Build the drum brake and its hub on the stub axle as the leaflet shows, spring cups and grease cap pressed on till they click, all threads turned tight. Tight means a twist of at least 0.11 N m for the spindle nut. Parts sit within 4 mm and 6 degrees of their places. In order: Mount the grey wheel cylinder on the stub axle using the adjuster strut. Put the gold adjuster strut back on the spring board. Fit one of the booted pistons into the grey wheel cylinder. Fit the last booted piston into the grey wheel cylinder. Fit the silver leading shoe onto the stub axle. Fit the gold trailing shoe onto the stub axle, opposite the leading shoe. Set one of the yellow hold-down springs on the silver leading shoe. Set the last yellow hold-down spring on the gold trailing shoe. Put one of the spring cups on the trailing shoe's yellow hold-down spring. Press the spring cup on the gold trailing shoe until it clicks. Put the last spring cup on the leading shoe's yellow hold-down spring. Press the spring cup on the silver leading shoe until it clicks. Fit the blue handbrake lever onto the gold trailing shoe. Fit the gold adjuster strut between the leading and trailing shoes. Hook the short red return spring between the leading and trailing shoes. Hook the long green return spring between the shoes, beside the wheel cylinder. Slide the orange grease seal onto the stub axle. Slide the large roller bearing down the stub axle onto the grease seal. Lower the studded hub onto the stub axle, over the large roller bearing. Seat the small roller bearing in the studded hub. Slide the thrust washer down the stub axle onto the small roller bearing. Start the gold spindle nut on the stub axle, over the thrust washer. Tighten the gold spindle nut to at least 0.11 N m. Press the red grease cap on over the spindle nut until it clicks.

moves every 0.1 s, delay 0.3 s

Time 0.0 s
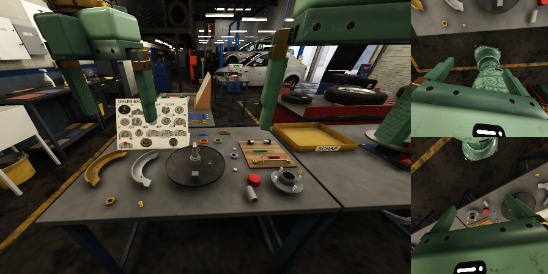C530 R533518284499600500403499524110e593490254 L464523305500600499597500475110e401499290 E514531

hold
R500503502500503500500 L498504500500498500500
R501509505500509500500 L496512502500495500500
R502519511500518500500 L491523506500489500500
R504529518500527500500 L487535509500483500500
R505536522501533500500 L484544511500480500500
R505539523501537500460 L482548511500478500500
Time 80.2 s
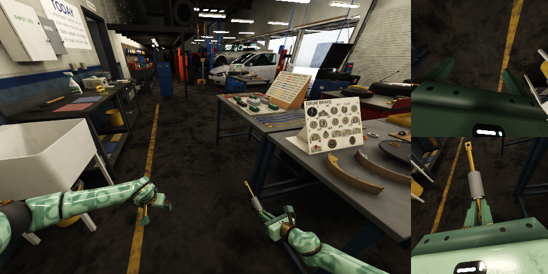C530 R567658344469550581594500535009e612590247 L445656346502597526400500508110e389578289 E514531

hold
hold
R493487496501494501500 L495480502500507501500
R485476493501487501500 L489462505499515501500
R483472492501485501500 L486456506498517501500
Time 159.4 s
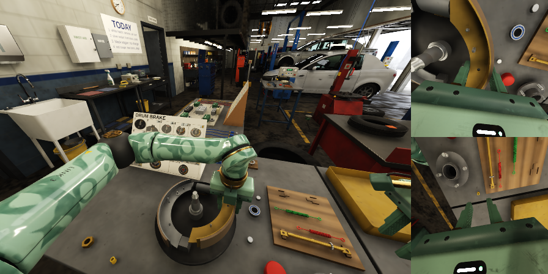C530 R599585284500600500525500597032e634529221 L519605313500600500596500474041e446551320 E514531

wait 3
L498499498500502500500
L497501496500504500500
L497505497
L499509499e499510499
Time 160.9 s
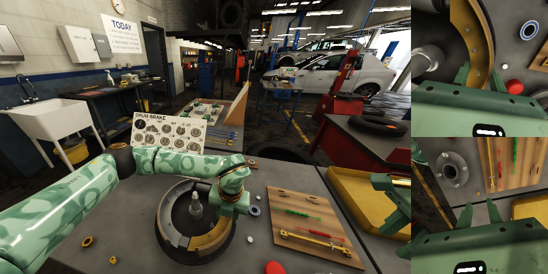C530 R599584284500600500525500597032e634529221 L518618313500600500596500471042e445559319 E514531

hold
hold
hold
hold
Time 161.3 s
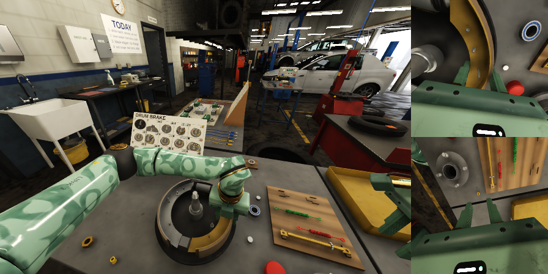C530 R599585284500600500525500597032e635529221 L518618313500600500596500472042e445559319 E514531

hold
L500501499500500499510
L500501499500500499509
hold
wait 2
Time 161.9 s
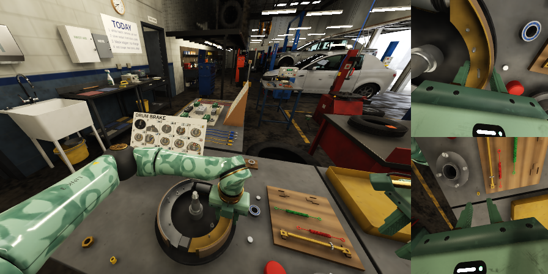C530 R599585284500600500525500597032e634529222 L518619313500600500596500472052e445560319 E514531

hold
L499493500
L499484500
L498473499
L495465497499498500500
L483467495498494501500
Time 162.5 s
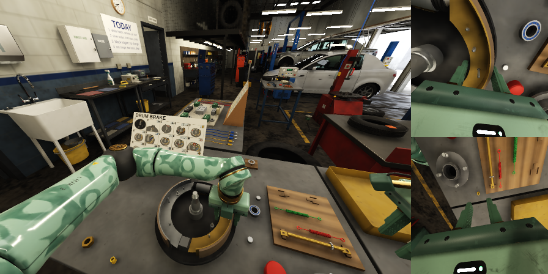C530 R599585284500600500525500597032e635529221 L518618313501600500596499472051e445559319 E514531

L469474491496489501500e472492500
L454485487494484501500e457503497
L443495484492480501482e445510491
L439500483491478501500
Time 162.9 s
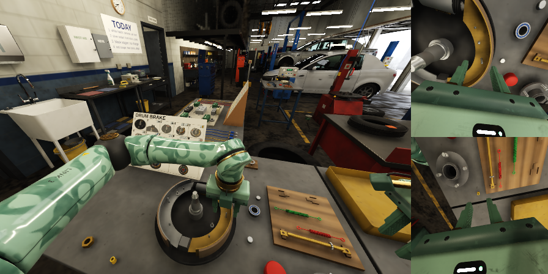C530 R599585284500600500525500597032e634529222 L514605312500600499597499476051e441551320 E514531

L438501482492478501500
L439502481492478500500
L440503482491479499500
L441505483492479498500
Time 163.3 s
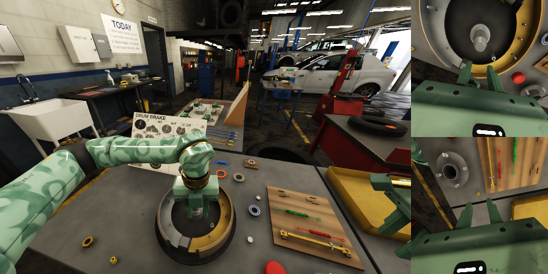C530 R599585284500600500525500597032e635529221 L492601306502599489600499504033e418554316 E514531

L441508483492479498500
L444516484493480498500
L448524485494481498500
L452528486494482497500
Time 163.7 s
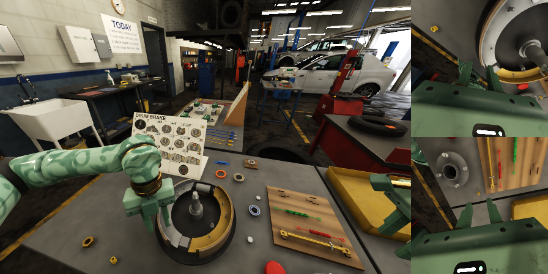C530 R599585284500600500525500597032e635529221 L466602299510597479593499537033e389556299 E514531

L456527488495484497500
L467521491497488498500
L479513494498492499500
L490506498
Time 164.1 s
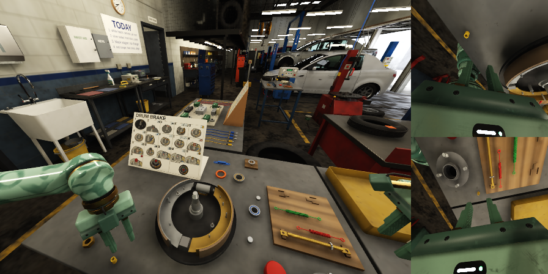C530 R599585284500600500525500597032e635529222 L443612292521594474578500562033e369549271 E514531

L496502500
L499500499500500500500
hold
hold
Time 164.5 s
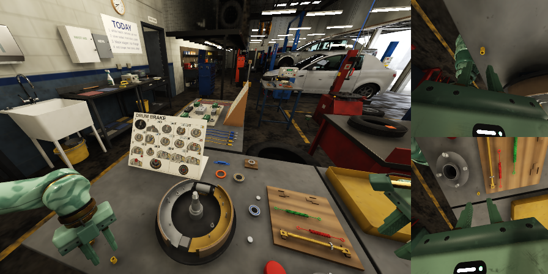C530 R599585284500600500525500597032e635529222 L432618290527593474569500572033e365542260 E514531

L501500500
hold
hold
hold
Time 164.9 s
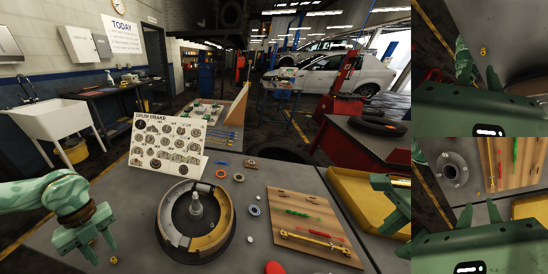C530 R599585284500600500525500597032e635529222 L432618290527593474569500572033e365542260 E514531

L501512501
L502524502500501500500
L502526502
L501522501
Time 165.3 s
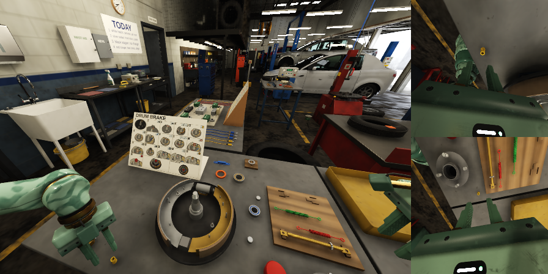C530 R599585284500600500525500597032e635529222 L432619290527593474569500572033e365542260 E514531

L500517500
L500511499
L500506500
hold
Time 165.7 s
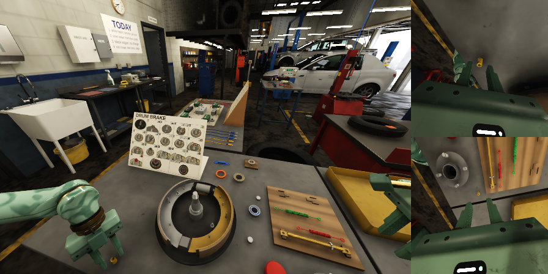C530 R599585284500600500525500597032e635529222 L433630290527593473570500571033e367547265 E514531

hold
L500499500500500500474
hold
hold
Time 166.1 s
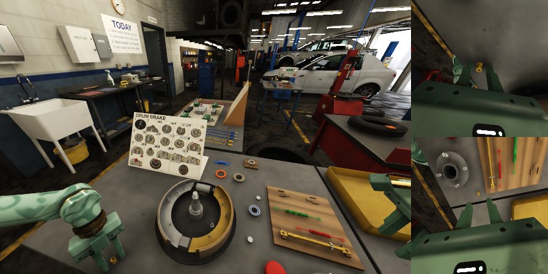C530 R599585284500600500525500597032e635529222 L433632290527593474570500571033e367548266 E514531

hold
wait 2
L500494500
L500487501500498500500
L499481507500491500500
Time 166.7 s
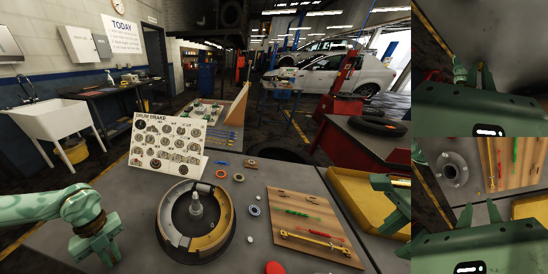C530 R599585284500600500525500597032e635529222 L433632290527593474570500571011e367548266 E514531

L499479515500483500500
L499482524500474499500
L499487530500466499500
L500489532500462500500
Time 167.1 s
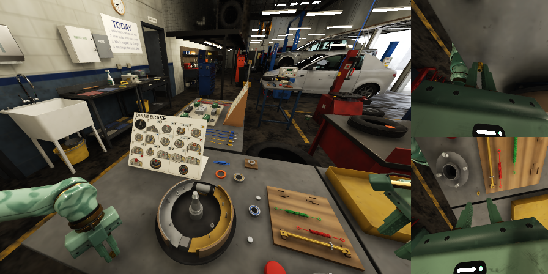C530 R599585284500600500525500597032e635529222 L433626293529593476563500578011e366545264 E514531

L501490530500462500500
L502490529501461500500
L503489528501461500500
L505489526501461500500
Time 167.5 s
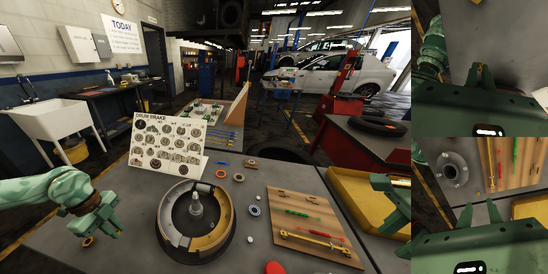C530 R599585284500600500525500597032e635529222 L433620306537593493516501599011e366543261 E514531

L506490524501461500500
L506490522501461500500
L508489520501460499500
L509489517500460500500
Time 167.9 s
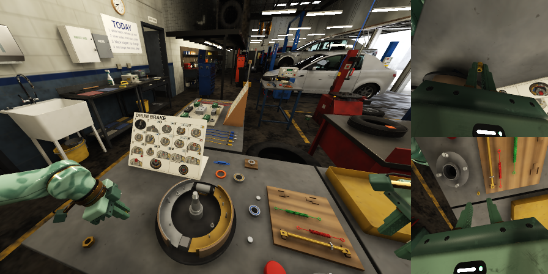C530 R599585284500600500525500597032e635529222 L435616318534593515458501591011e366542261 E514531

L510490515500460500500
L512490513500461500500
L513490511500461500500e519517537
L514490508500461500500
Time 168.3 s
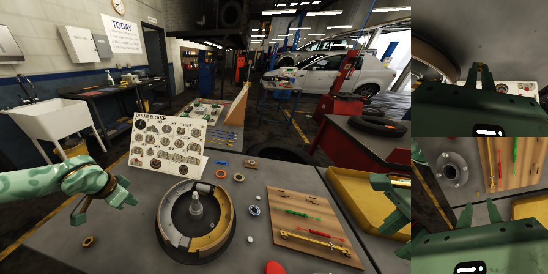C530 R599585284500600500525500597032e635529222 L438612326519593531414501551011e367547268 E514531

L516490506500461500500
L518490503500460500500
L520490500499460500500e538499544
L522491497499461501500e541484543
